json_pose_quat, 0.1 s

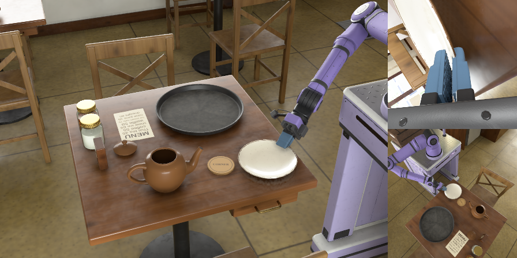R 565 -264 775, 71 40 -58, -51 -28 -81, 5. Camera 1252 879 1798, -24 -77 -59, -95 32 -2
{"arm": {"position": [0.565, -0.264, 0.775], "rotation": [0.395, -0.766, 0.452, -0.230], "gripper": 0.005}}

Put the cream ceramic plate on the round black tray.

{"arm": {"position": [0.565, -0.266, 0.800], "rotation": [0.391, -0.768, 0.453, -0.228], "gripper": 0.000}}
